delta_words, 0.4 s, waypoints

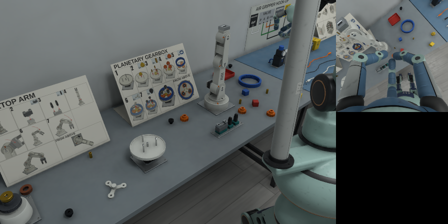R 447 378 1093, -24 75 62, 81 51 -30, 11, tips 0 -19 144, 9 5 142, -9 6 142. Base. Camera 1586, -1 58 82, 100 1 0

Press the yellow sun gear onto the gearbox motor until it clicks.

R right 13 down 10 away 16 ccw 7 tipright 6 open 15t500498503i510506505m490505505
